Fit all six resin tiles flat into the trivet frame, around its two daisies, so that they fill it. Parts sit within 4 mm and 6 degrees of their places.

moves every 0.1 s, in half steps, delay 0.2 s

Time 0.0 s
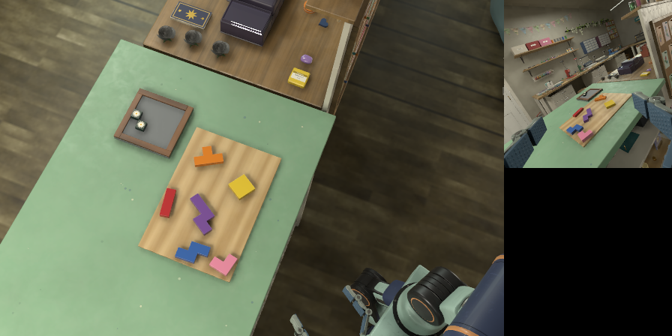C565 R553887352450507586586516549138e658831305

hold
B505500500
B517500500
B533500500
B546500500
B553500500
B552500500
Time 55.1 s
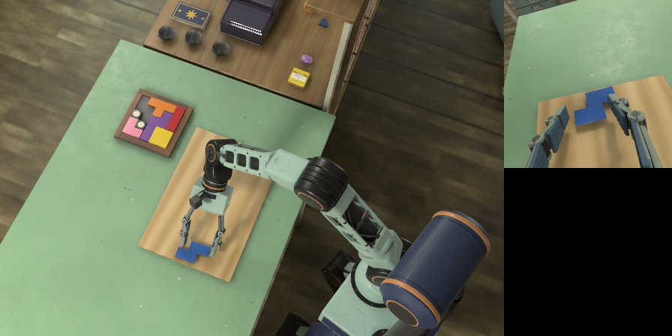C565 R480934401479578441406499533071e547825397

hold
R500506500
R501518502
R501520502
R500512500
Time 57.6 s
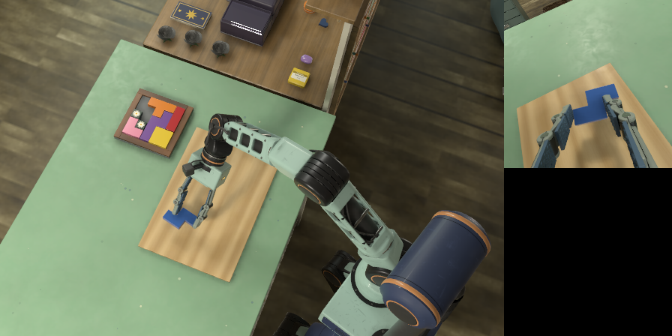C565 R472926422463578450420501560054e548825401

R463494590501540502500
R462496589503540501500
R463496590503540501500
R465498590501540502500e481522512
R465500590501540502500
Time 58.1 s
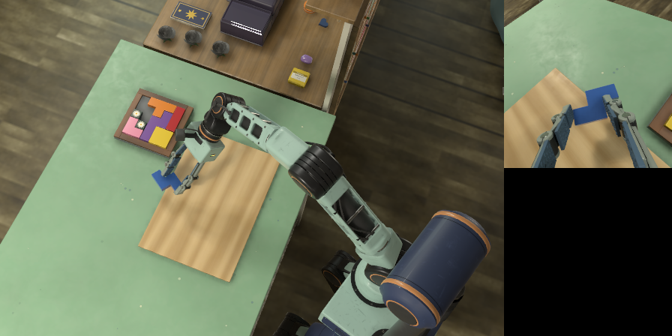C565 R462924446448578467447501585054e545829406

R464502588501538502500
R463502590503540501500
R465506590502540499500
R464508588501540502500
R464508588501538502500
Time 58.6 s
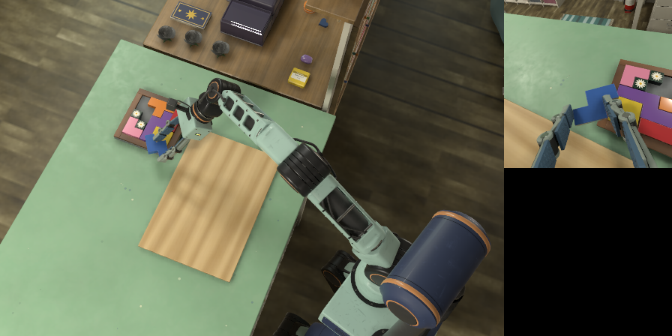C565 R452924471439578487481501598054e540837411

R465510590503538501500
R465514585503540501500
R470518578501540502500
R474520564503538501500
R480518550503532501500
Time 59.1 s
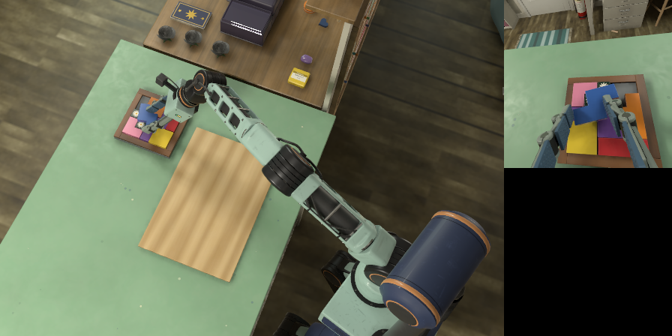C565 R443927494439579509517502599054e532849416

R485516532503524501500
R493510517
hold
hold
hold
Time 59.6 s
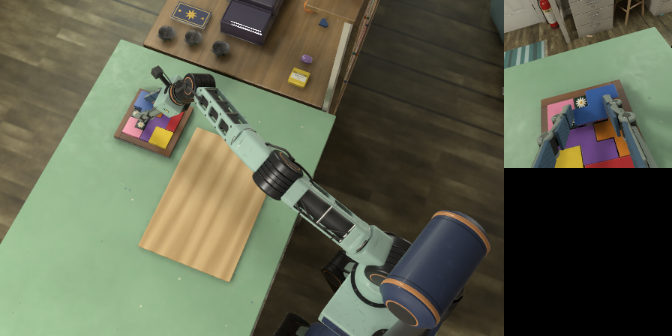C565 R439931504442578523537501593054e527858417

hold
R500504500
R500506500
R500508500
R500506500
R500508500
R500508500
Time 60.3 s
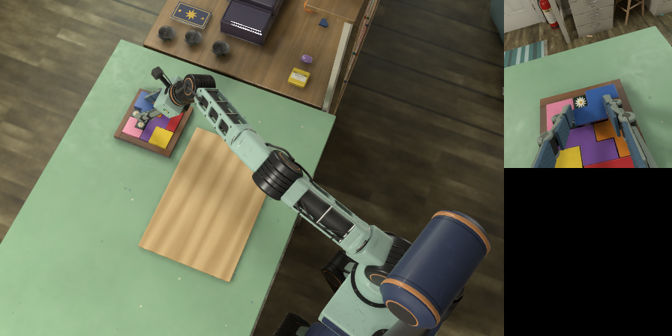C565 R439932504442578523537501593054e527858418

R500508500
R500506500
R500504500
hold
hold
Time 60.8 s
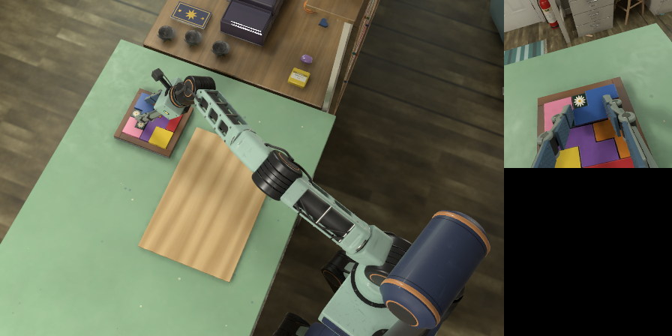C565 R439934504442578523537501593054e527859418

R500502500500500500510
R500502500500500500509
hold
hold
R500498500
R500482500
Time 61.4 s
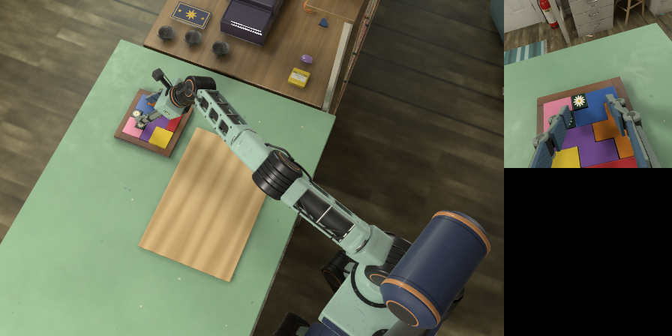C565 R439935504442578523537501593063e527859418

R502462499500500500537
R508436494
R516422487
R528416479
R534426474
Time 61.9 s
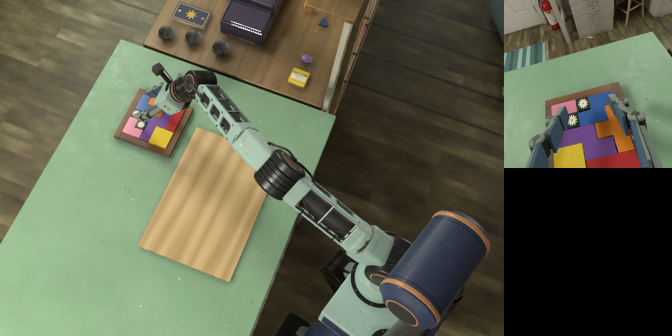C565 R440925503442578522537501593077e528856417

R532446475
R526468480
R512488489
hold
hold
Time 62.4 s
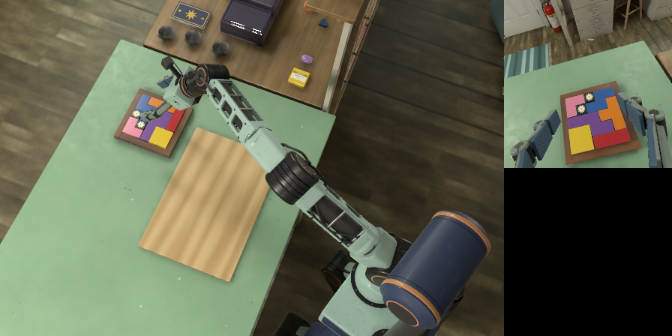C565 R448910497442578523537501593100e534842408

hold
hold
hold
hold
hold
